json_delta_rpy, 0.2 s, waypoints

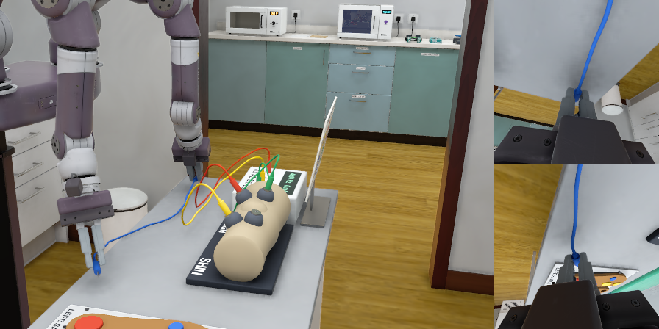R 329 -288 834, 30 -33 -89, 83 55 8, 11. L 356 265 819, -1 45 -90, -99 -11 -4, 11. Base. Camera 781 -1132 1323, -19 93 -31, 98 20 2

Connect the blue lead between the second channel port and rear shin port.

{"right": {"position": {"x": 6.0, "y": 0.8, "z": 20.9}, "rotation": {"roll": 6.3, "pitch": 0.2, "yaw": -6.5}, "grip": 0.00}, "left": {"position": {"x": 4.4, "y": 0.9, "z": 14.6}, "rotation": {"roll": -5.1, "pitch": -2.1, "yaw": 6.6}, "grip": 0.00}, "base": {"forward": 0.4, "left": 0.0, "turn_left": 0.0}}
